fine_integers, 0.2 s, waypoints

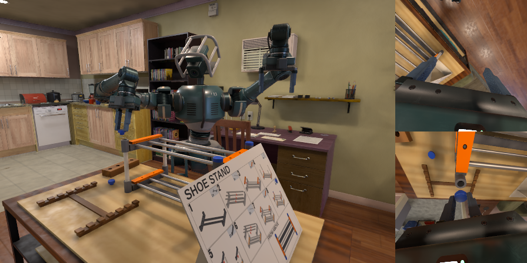R 479 -371 276, 29 -13 -95, 41 91 0, 27. L 510 229 419, -1 0 -100, 10 99 0, 110. Base. Camera 1355 -199 436, -97 13 -20, 14 99 0
47856,-37093,27631,5999,27605,-954,2672,50957,22942,41875,-1624,-31317,-44,11000,0,0,0

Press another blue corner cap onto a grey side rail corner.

47290,-36467,26633,5902,27676,-833,0,50992,22899,41866,-1626,-31319,-54,11000,7,5,0
